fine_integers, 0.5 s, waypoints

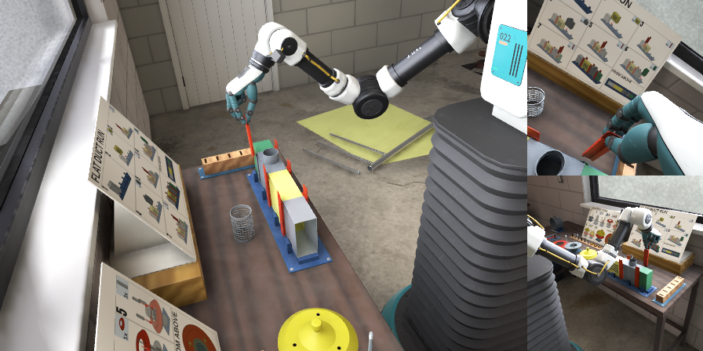R 588 -327 1021, 4 12 -99, 100 -3 3, 0, tips 15 42 124, 25 51 125, 6 52 124, -10 43 56, -22 41 51. Base. Camera 759 687 1521, -16 -81 -56, -96 26 -10
58823,-32683,102066,-21997,-21486,-1713,0,1530,4151,12352,2458,5100,12498,564,5173,12433,-997,4311,5570,-2171,4127,5089,0,0,0

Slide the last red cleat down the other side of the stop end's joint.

57605,-32656,101048,-21894,-21611,-1837,0,2028,7802,10172,1758,3000,11298,465,3533,11414,-1010,4339,5557,-2171,4227,5089,-3,56,0
